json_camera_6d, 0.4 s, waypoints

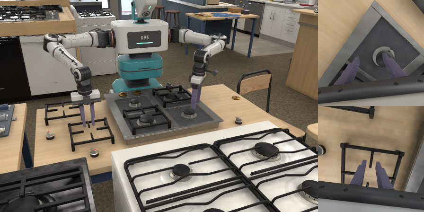R -344 86 1331, -2 89 45, 94 -14 32, 30. L 193 -12 1447, -5 89 46, -37 41 -83, 73. Base. Camera 1529, 2 -89 -45
{"right": {"position": [-0.344, 0.086, 1.331], "rotation": [-0.353, -0.424, 0.834, 0.935, -0.145, 0.323], "gripper": 0.030}, "left": {"position": [0.193, -0.012, 1.447], "rotation": [0.928, 0.208, -0.308, -0.369, 0.409, -0.835], "gripper": 0.073}, "base": [0.000, 0.000, 0.000]}

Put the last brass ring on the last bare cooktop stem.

{"right": {"position": [-0.344, 0.097, 1.337], "rotation": [-0.354, -0.422, 0.835, 0.935, -0.144, 0.323], "gripper": 0.030}, "left": {"position": [0.193, -0.012, 1.447], "rotation": [0.928, 0.208, -0.308, -0.369, 0.409, -0.835], "gripper": 0.073}, "base": [0.000, 0.000, 0.000]}
